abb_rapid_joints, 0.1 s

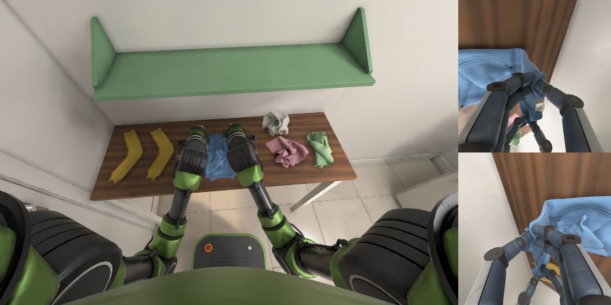R joints -33 0 127 -31 -56 -147, 545 -2 941, 57 17 -80, -81 0 -58, 0, tips 0 -9 146, 12 4 145, -12 4 147. L joints -23 -7 134 -30 -56 -148, 536 106 941, 59 -6 -80, 80 14 58, 0, tips 0 8 145, 12 -7 146, -12 -6 147. Torso joints 540. Base. Camera 101 0 1531, 52 0 -85, 0 -100 0
T_ROB_R: MoveAbsJ [-33.3,-0.5,127.0,-30.8,-56.0,-146.8], vmax, fine, tool0;
T_ROB_R: g_MoveTo 0.0;
T_ROB_R: Set_thumb [0.0,-9.4,145.6];
T_ROB_R: Set_index [11.5,4.0,145.4];
T_ROB_R: Set_middle [-11.5,4.2,146.8];
T_ROB_L: MoveAbsJ [-22.8,-7.2,134.0,-30.1,-55.9,-147.8], vmax, fine, tool0;
T_ROB_L: g_MoveTo 0.0;
T_ROB_L: Set_thumb [0.0,7.5,145.5];
T_ROB_L: Set_index [11.5,-6.8,146.4];
T_ROB_L: Set_middle [-11.5,-5.8,147.2];
Set_torso [539.9];
Set_base [0.0,0.0,0.0];

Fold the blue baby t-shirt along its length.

T_ROB_R: MoveAbsJ [-35.7,-5.4,130.4,-33.8,-55.9,-143.9], vmax, fine, tool0;
T_ROB_R: Set_thumb [0.0,15.0,132.3];
T_ROB_R: Set_index [11.5,-11.3,137.6];
T_ROB_R: Set_middle [-11.5,-14.3,137.3];
T_ROB_L: MoveAbsJ [-26.1,-11.9,136.8,-33.9,-56.2,-144.0], vmax, fine, tool0;
T_ROB_L: Set_thumb [0.0,-16.4,131.7];
T_ROB_L: Set_index [11.5,11.1,137.5];
T_ROB_L: Set_middle [-11.5,13.7,137.0];
